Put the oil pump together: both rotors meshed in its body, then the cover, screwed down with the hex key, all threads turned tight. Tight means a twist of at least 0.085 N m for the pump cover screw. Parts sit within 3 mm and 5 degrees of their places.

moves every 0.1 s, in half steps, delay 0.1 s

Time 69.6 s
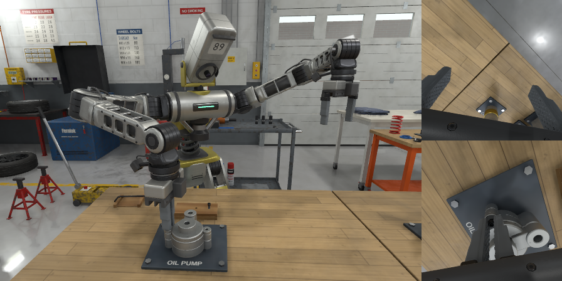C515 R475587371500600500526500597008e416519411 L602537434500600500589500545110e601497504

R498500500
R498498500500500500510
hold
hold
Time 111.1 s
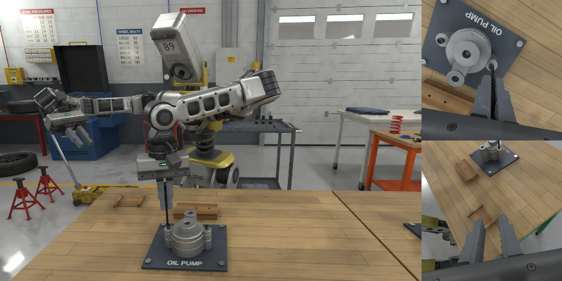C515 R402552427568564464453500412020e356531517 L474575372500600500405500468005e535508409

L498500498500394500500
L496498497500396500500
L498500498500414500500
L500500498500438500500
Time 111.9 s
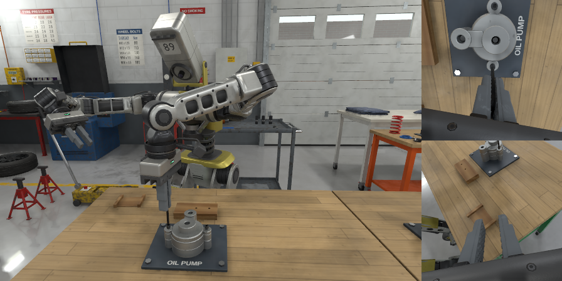C515 R402552427568564464453500412020e356532517 L474575371500600500475500403005e533505410

L500500500500500500490
L500504500
L500506500
L502508498
L500508500500502500500
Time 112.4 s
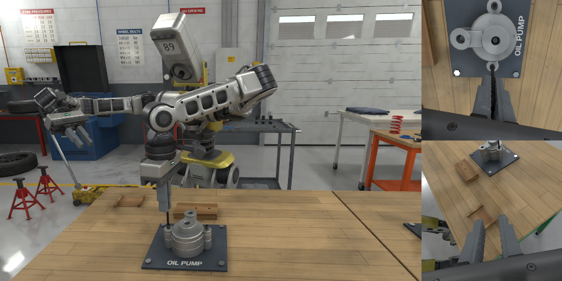C515 R402552427568564464453500412020e356532517 L474576371500600500475500403005e533505410

L500504500500506500500
L500500500500512500500
L500500500500528500500
L500500500500548500500
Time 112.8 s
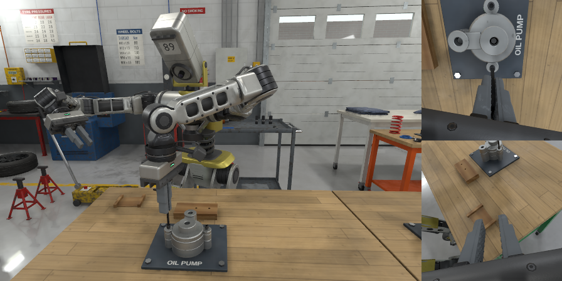C515 R402552427568564464453500412020e356532517 L474577371500600500467500405005e533506410

L502500502500574500500
L502500502500596500500
L502500502500606500500e508506499
L504500501500606502500
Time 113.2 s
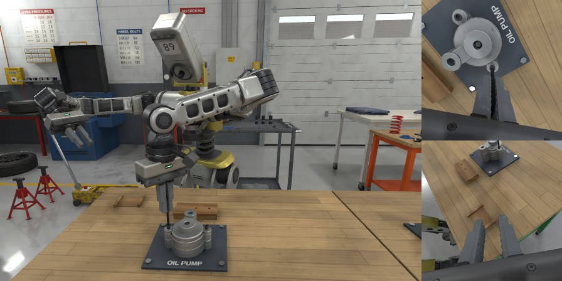C515 R402552427568564464453500412020e356532517 L474577372500600501419501441005e534508409

L504500501500606502500
L502500498498608500500
L502500498498608500500
L503500496500606502500
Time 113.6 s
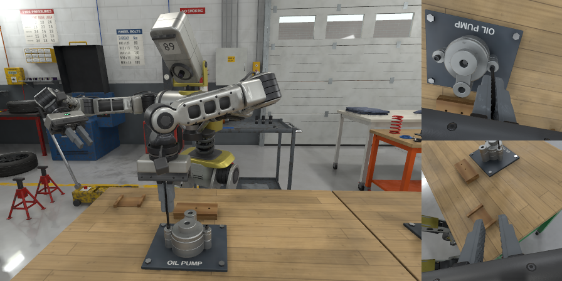C515 R402552427568564464453500412020e356531517 L475577372501600500402501518005e536510409

L503500496500606502500e504506499
L501500496500608502500
L501500496498608502500
L499500496498606502500
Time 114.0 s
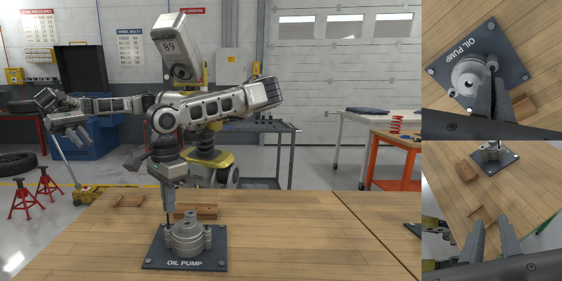C515 R402552427568564464453500412020e356532517 L476577372500600501438500578005e537512408

L499500496500606502500
L497500495500608500500e500504500
L497500495500608500500
L496500497500608502500
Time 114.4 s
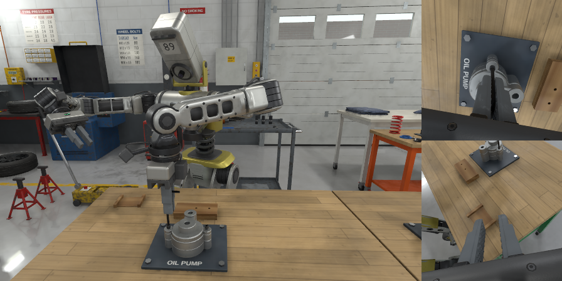C515 R402552427568564464453500412020e356532517 L476577371501600500524500597005e537514408

L496500497502606502500
L494500497500606502500
L494500499500608500500e496502499
L494500499500608500500
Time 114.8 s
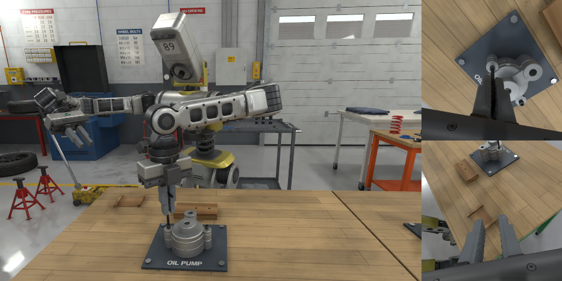C515 R402552427568564464453500412020e356532517 L476577370500600500587500550005e537516407

L494500501502606500500
L496500501502606500500
L495500503500608502500
L495502503500604502500
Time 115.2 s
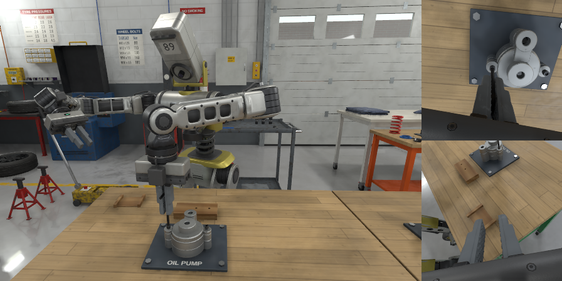C515 R402552427568564464453500412020e356532517 L475577370500600500596500471005e536517407

L498502502502584500500e498500500
L498500502502560498500
L500500502500532500500
hold
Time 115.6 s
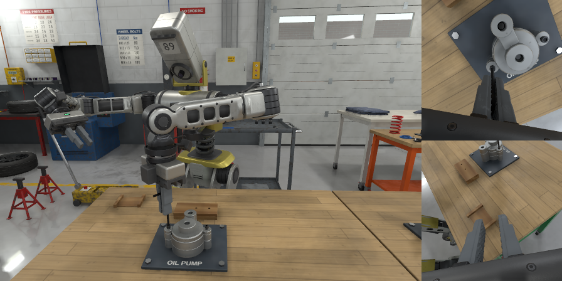C515 R402552427568564464453500412020e356531517 L474577370500600500565500424005e536518407

L500500500500502500500
hold
hold
L500494500
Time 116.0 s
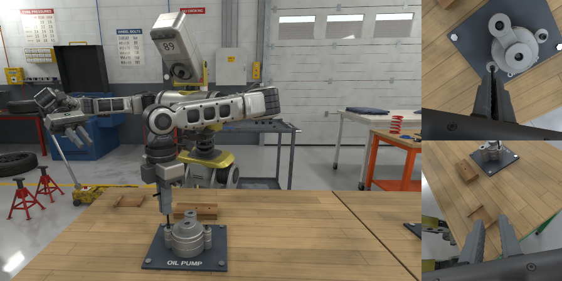C515 R402552427568564464453500412020e356531517 L474577370500600500564500423005e536518407

L500488500500496500500
L500490500500476500500
L502496500500452500500
L502500498500426500500
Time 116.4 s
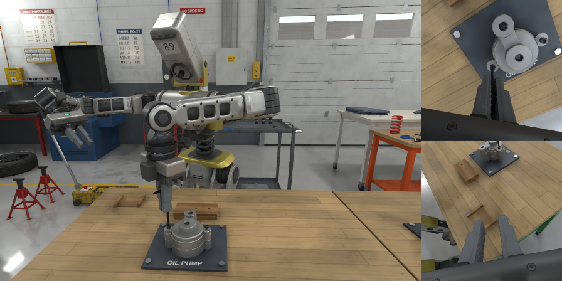C515 R402552427568564464453500412020e356531517 L474575370500600500573500432005e536517407

L502500498500404500500
L502500498500394500500e500492502
L504500499500392500500
L504500501500394500500
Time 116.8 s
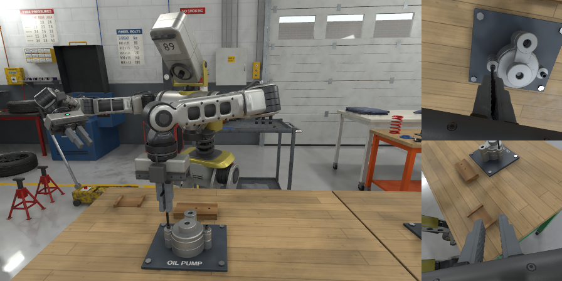C515 R402552427568564464453500412020e356532517 L475575370500600500600500497005e536516407

L504500501500394502500
L504500503500392502500e506488503
L504500503500392500500
L502500502500392498500
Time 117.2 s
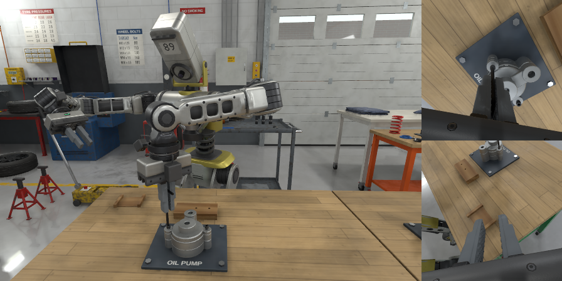C515 R402552427568564464453500412020e356532517 L476575370500600500571500571005e537515408

L502500502500392500500
L501500504500392500500
L501500504500392500500e500488502
L499500504500392500500
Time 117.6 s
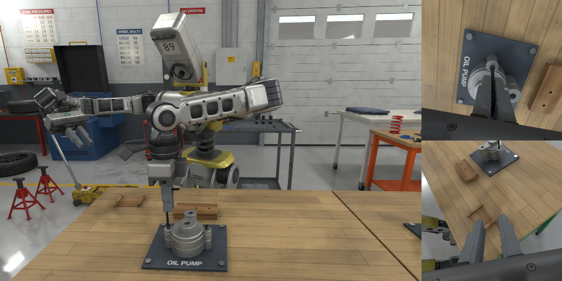C515 R402552427568564464453500412020e356532517 L476576371500600500496500600005e537513408

L497500504500392500500
L497500504500394500500
L498500502500394500500e495486503
L498500502500392500500
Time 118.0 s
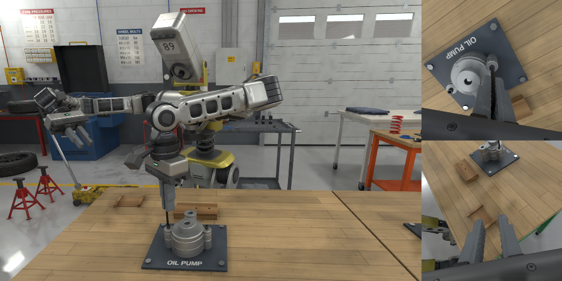C515 R402552427568564464453500412020e356531517 L476576372500600500432500573005e537511408

L496498501500392500500
L496500501500392500500
L496500499500392500500
L496500499500392500500
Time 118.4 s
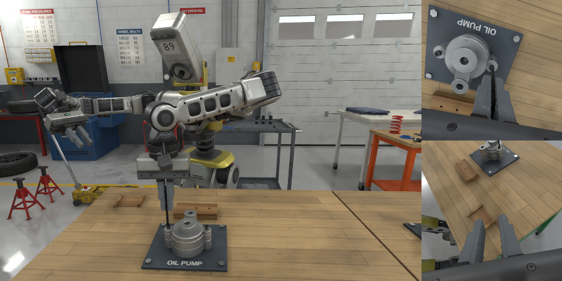C515 R402552427568564464453500412020e356532517 L475576372500600500400500500005e536509409

L498500500500392500500e491482505
L498500498500392500500
L496498497500396500500
L498500498500416500500
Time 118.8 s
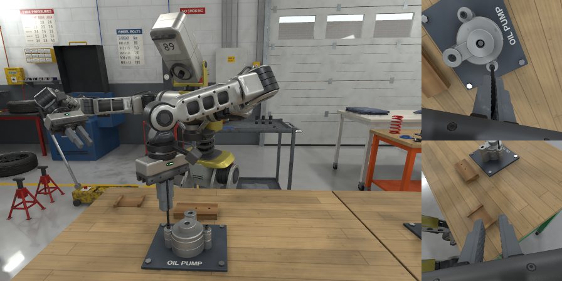C515 R402552427568564464453500412020e356532517 L474576372500600500440500420005e534506410

L500500498500440500500
L500498500500468500500
L500500500
L500500500500498500500
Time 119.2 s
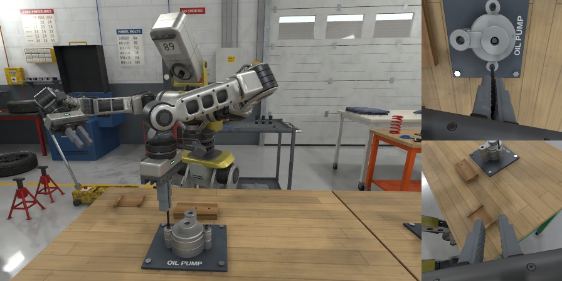C515 R402552427568564464453500412020e356532517 L474575371500600500473500404005e533505410

hold
hold
L500504500
L500506500
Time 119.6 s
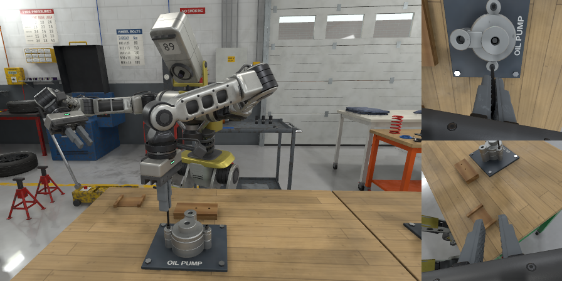C515 R402552427568564464453500412020e356532517 L474575371500600500474500404005e533505410

L500508500
L500508500
L500506500500506500500
L500502500500512500500
